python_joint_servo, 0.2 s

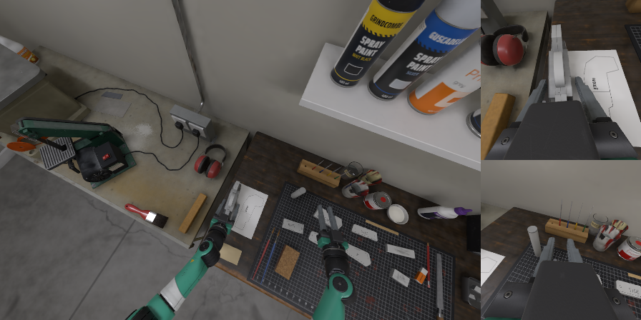R joints 31 -18 104 49 -35 -57, 364 -293 1004, 90 -3 -44, -3 -100 0, 24. L joints -32 -8 74 -44 -24 56, 345 66 872, 76 -14 -64, -18 -98 0, 56. Torso joints 623. Base. Camera 255 8 1674, 36 5 -93, 15 -99 0
right.servo_j([0.536, -0.318, 1.816, 0.854, -0.614, -0.990])
right.gripper.move(0.024)
left.servo_j([-0.556, -0.147, 1.295, -0.769, -0.413, 0.970])
left.gripper.move(0.056)
torso.move(0.623)
base.move(0.000, 0.000, 0.000)

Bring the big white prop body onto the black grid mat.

left.gripper.move(0.016)
